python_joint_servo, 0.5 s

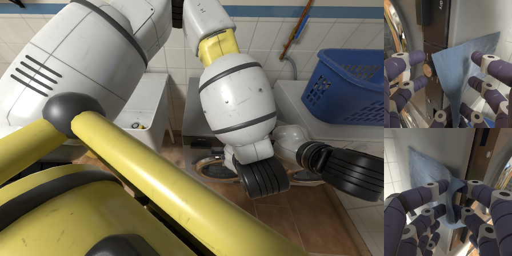R joints 90 42 -95 138 -139 63 69, 603 -27 910, 58 50 -64, -49 -42 -77, 1, tips 29 -8 232, 29 18 232, -29 12 235, -29 -14 235. L joints 117 -2 -115 130 -105 97 162, 525 78 876, 66 33 -67, 55 39 74, 89, tips 29 58 234, 29 -57 235, -29 -57 235, -29 57 235. Torso joints 542. Camera 135 42 1401, 52 34 -78, 55 -84 0
right.servo_j([1.568, 0.724, -1.651, 2.413, -2.434, 1.094, 1.206])
right.gripper.move(0.001)
right.move_thumb(0.029, -0.008, 0.232)
right.move_index(0.029, 0.018, 0.232)
right.move_middle(-0.029, 0.012, 0.235)
right.move_ring(-0.029, -0.014, 0.235)
left.servo_j([2.046, -0.028, -2.007, 2.266, -1.830, 1.690, 2.820])
left.gripper.move(0.089)
left.move_thumb(0.029, 0.058, 0.234)
left.move_index(0.029, -0.057, 0.235)
left.move_middle(-0.029, -0.057, 0.235)
left.move_ring(-0.029, 0.057, 0.235)
torso.move(0.542)

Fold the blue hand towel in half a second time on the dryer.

right.servo_j([1.571, 0.726, -1.647, 2.413, -2.427, 1.093, 1.203])
right.gripper.move(0.000)
right.move_thumb(0.029, 0.011, 0.222)
right.move_index(0.029, -0.009, 0.218)
right.move_middle(-0.029, -0.026, 0.215)
right.move_ring(-0.029, 0.026, 0.214)
left.servo_j([2.039, -0.029, -2.011, 2.260, -1.850, 1.679, 2.811])
left.gripper.move(0.090)
left.move_middle(-0.029, -0.058, 0.235)
left.move_ring(-0.029, 0.058, 0.235)
